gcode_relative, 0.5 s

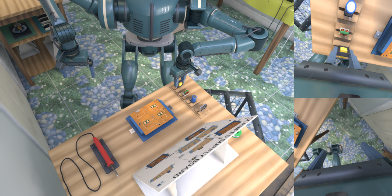R 396 -312 197, 0 0 -100, 0 -100 0, 110. L 313 146 56, 1 0 -100, 59 -81 1, 35. Base. Camera 1014 -29 852, -60 1 -80, 0 100 1

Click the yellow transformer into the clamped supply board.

T2 G91 G1 X82.2 Y-54.9 Z20.5 A0.0 B0.0 C0.0 S23.4
